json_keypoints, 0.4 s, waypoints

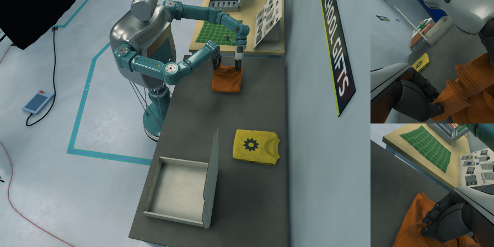R 469 112 122, 1 -15 -99, -5 99 -15, 0, tips 15 36 125, 22 50 125, 4 51 125. L 599 153 122, 6 -14 -99, -36 92 -15, 4, tips 15 -33 125, 22 -52 126, 5 -52 126. Base. Camera 1025 -943 1230, -38 43 -82, 86 50 -13
{"right": {"points": [467.7, 129.5, 240.4, 469.3, 102.1, 123.2, 468.3, 121.9, 120.3], "thumb": [14.6, 35.5, 125.4], "index": [22.4, 49.8, 125.3], "middle": [4.1, 50.8, 125.3]}, "left": {"points": [592.0, 169.1, 240.2, 594.9, 163.3, 119.8, 603.5, 141.7, 123.4], "thumb": [15.4, -33.2, 124.9], "index": [22.2, -51.7, 126.1], "middle": [4.6, -51.7, 126.0]}, "base": [0.0, 0.0, 0.000]}

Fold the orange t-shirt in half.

{"right": {"points": [458.6, 166.1, 209.1, 461.1, 128.0, 94.8, 460.1, 147.5, 90.1], "thumb": [17.3, 55.8, 118.5], "index": [20.2, 38.8, 120.5], "middle": [4.5, 45.3, 122.6]}, "left": {"points": [579.8, 204.5, 209.1, 587.4, 187.0, 90.2, 594.5, 168.9, 95.0], "thumb": [17.1, -52.5, 118.3], "index": [19.8, -37.7, 120.1], "middle": [4.7, -45.2, 122.3]}, "base": [0.2, -0.7, 0.000]}
